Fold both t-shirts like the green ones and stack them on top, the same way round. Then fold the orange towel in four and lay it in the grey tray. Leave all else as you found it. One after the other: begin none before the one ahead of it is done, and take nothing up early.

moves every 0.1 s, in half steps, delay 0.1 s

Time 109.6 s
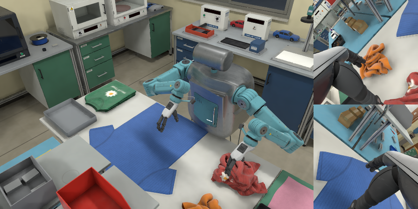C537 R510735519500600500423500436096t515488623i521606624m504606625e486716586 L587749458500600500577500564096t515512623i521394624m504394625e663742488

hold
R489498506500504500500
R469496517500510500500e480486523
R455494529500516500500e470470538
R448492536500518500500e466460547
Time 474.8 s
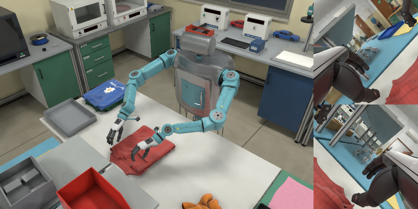C537 R430773530478590464452457423055t515512625i521582625m504582626e458732638 L468770494460589477576546546055t515488624i521418625m504418625e577735528

R538492506514516490500t500482500i500518500m500518500 L570462503503500492500
R540492504516518490500t500484498m500516499 L579468502503500492500e573474471
R542494505514522490500t500490498i500508498 L587480504503498494500e581478476
R546498505514522488500i500504499 L592492505505498493500
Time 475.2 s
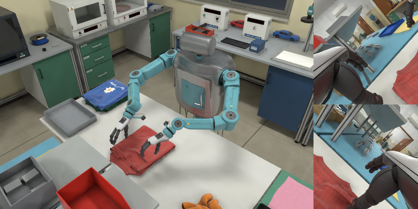C537 R438771531480595475440468427096t515491624i521603625m504603625e460730635 L484763495464591478577542548073t515497624i521409625m504409625e591731521

R545500507512524488500m500502500 L596496507505498493500
R545502507510526487500 L600496508505496493500
R546504505508528489500 L602498506505496493500
R546508505508528489500e525494468 L602498506505498493500
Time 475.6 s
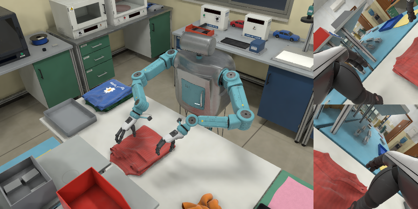C537 R448772533486598486424480438096t515488623i521606624m504607625e464729629 L505762497469593480578537551074t515498624i521409625m504409625e610729519

R546512505508528489500 L602500508505498493500
R541514507508526489500 L600500508505496493500
R539516506508524489500 L598500508505496495500
R538518506508524489500 L594500509505498495500
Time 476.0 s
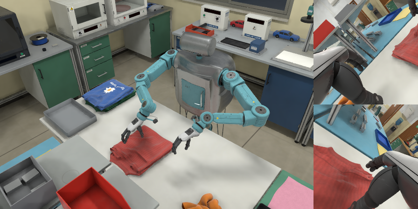C537 R458774535492599494412490453096t515488623i521606624m504607625e470728623 L527761499474595482578532554074t515498624i521409625m504409625e630725521

R536518504506522489500 L586500510505498495500
R532518503506520491500 L578500508503498494500
R528518502505518493500 L568500507503498494500
R524514502505514495500e521494483 L558500505
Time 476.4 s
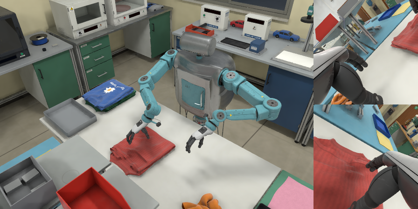C537 R465778536499600499405498468096t515488623i521606624m504607625e476730618 L545761501477596483578528556074t515498624i521409625m504409625e646720528

R514508502503508496500 L534500503
L512500502502500498500
hold
hold
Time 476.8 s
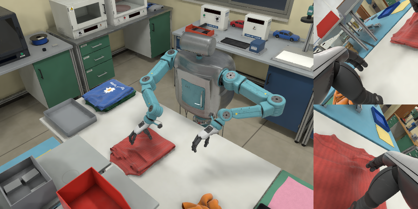C537 R468780536501600500404501473096t515488623i521606624m504607625e479729616 L551761502478596485578526556074t515498624i521409625m504409625e653717532

R500500500
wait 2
Rt500499500i500501500
Rt500495498i500506497m500503498
Rt499487494i500515492m500511494
Rt499482488i500519488m500518488
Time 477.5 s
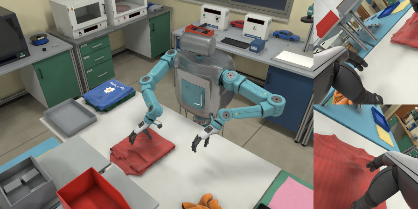C537 R468780536501600500404501473096t515486622i521607624m504607625e479729616 L551761502479597485578526556074t515498624i521409625m504409625e653717532

Rt501482487i500520486m500519486
Rt501487489i500513488m500514488
hold
Rt497497497
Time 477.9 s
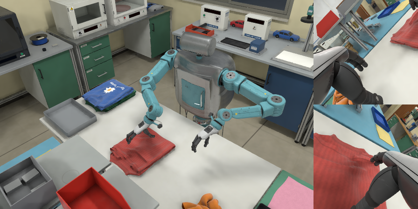C537 R468780536501600500404501473096t515466609i521627611m504627611e479729616 L551761502479597485578526556074t515498624i521409625m504409625e653717532

Rt498499499
R500506500t500500499
R500520500t502500499e502498498
R500534498e504500499
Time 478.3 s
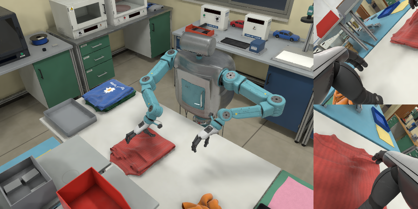C537 R468780536501600500404501473096t514464607i521630607m504630608e479730616 L551761502479597485578526556074t515498624i521409625m504409625e653717532

R500542498500500502500e509512497
R502550500e510522500
R502552500
R502550500
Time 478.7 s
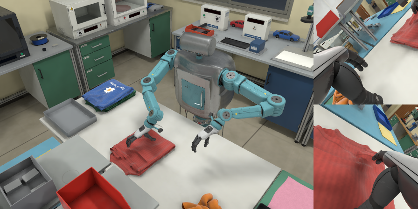C537 R468789536500600500404500472096t515464606i521630607m504630608e480732615 L551761502479597485578526556074t515498624i521409625m504409625e653717532

R502542500
R502532500
R502516500
hold
